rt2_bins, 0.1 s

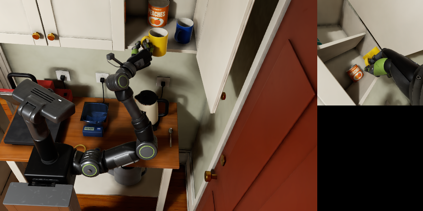R 413 -338 732, 99 13 -5, 14 -96 24, 9, tips 21 45 112, 24 68 113, 6 71 113, -12 46 64, -26 44 58. Camera -543 -367 1444, 66 -5 -75, 1 -100 8

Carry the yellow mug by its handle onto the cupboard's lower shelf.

0 128 128 128 128 128 128 255 128 128 128 128 128 128 128 128 128 128 128 128 128 128 128
